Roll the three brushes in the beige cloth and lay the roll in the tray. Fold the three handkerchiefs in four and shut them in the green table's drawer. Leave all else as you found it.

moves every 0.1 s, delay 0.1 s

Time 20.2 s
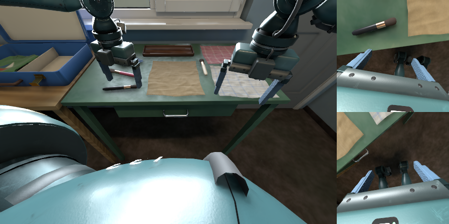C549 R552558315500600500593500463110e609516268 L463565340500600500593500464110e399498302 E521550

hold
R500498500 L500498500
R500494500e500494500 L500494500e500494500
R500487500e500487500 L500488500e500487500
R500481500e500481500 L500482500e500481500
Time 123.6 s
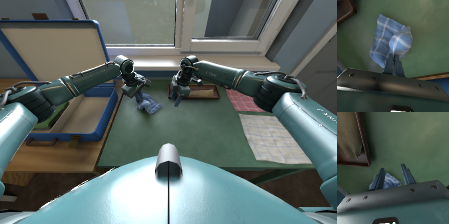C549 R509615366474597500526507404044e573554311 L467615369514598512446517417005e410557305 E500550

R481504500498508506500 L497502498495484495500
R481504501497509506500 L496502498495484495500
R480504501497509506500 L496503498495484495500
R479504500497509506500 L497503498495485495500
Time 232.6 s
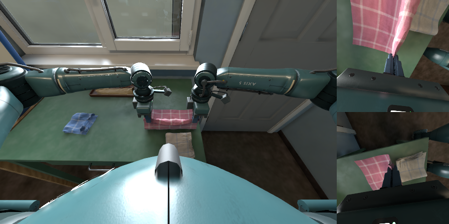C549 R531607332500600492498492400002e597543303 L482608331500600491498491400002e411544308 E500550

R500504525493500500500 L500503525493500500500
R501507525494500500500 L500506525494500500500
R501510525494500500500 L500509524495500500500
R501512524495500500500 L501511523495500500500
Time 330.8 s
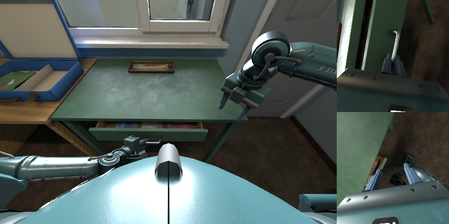C549 R557583320500600500564501423060e621535282 L478635321544556570499578438010e384576271 E500550

L499501534505499501500
L499501527
L499501521
L499501515
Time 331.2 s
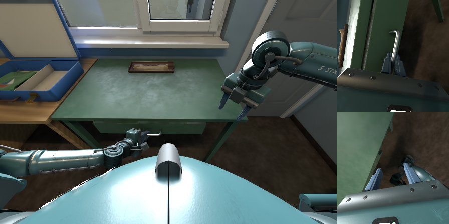C549 R557583320500600501564501423060e621535282 L478635331544553573499581441010e386576273 E500550

hold
hold
L499501510
L499501511
L499501514
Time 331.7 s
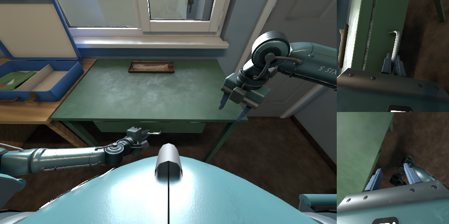C549 R557583320500600500564501423060e621535282 L478635332544553573499581441010e386576274 E500550

L499501516
L499501517
L499501517
L499501517
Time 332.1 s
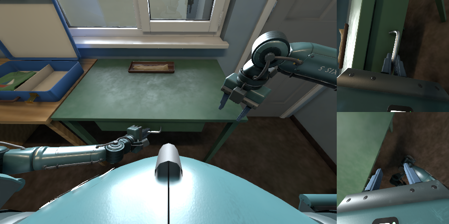C549 R557583320500600500564501423060e621535282 L478635334544553572499581441010e387576275 E500550

L499500516
L499500514
L499500513
hold
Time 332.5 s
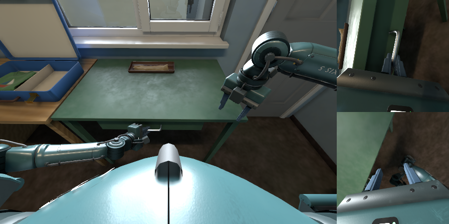C549 R557583320500600501564501423060e621535282 L478635336544553572499581441010e387576276 E500550

hold
L499500507501499500500
L499500501
L499500500
L500500500500500500500
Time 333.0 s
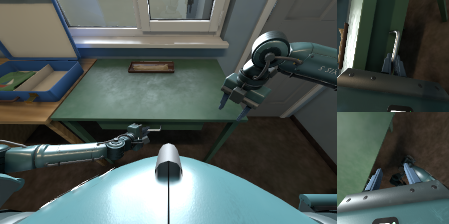C549 R557583320500600500564500423060e621535281 L478635336544553573499581441010e387576275 E500550

hold
hold
L500501500500500500514
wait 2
L500500500
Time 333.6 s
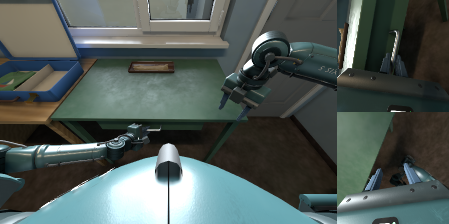C549 R557583320500600500564500423060e621535281 L478635336544553573499581441024e387576275 E500550

hold
hold
L495493491e493493497
L490487482e487488491
L487484477
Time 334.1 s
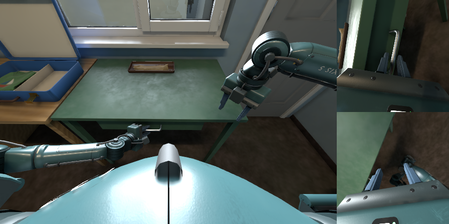C549 R557583320500600500564500423060e621535281 L477633333544553572499581441024e384573273 E500550

L488486479500499501500
L493492487
L498497495500500500500
hold
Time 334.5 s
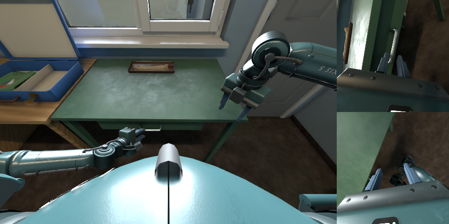C549 R557583320500600500564500423060e621535281 L473628327543553573499581441024e381571269 E500550

hold
L497496497499500500540
L493491492497499501540
L487482486494498501540
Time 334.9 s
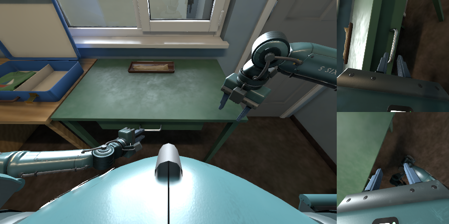C549 R557583320500600500564500423060e621535281 L472627326543554572499580440034e379569268 E500550

L482475482491497502532
L476470484489496502500
L472469488487496503500
L470468491485496504500
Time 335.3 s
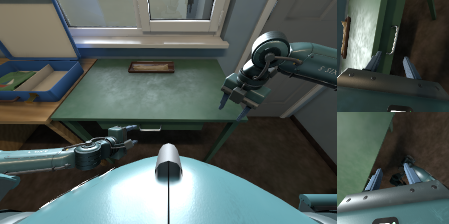C549 R557583320500600500564500423060e621535281 L463617319538565566500572430069e372555263 E500550

L469469494484496504500
L468470496484496504500
L468470496484495504500
L469470495483496505500
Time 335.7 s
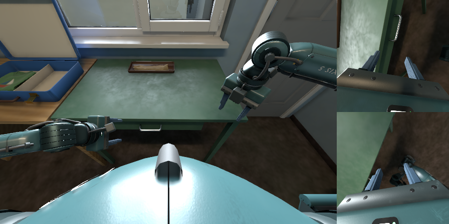C549 R557583320500600500564500423060e621535281 L449604317529580552499554416070e367543254 E500550

L469472496483497505500
L469473498483497506500
L469474500483497507500
L470475501484498507500
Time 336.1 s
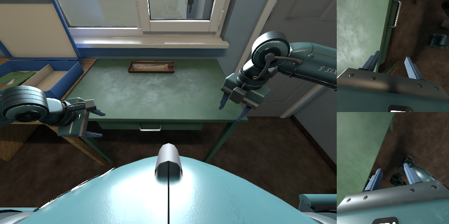C549 R557583320500600500564500423060e621535281 L436592316518593532499533406070e367538251 E500550

L472478502486498507500
L479484502489499506500
L487490502493499504500
L493496501
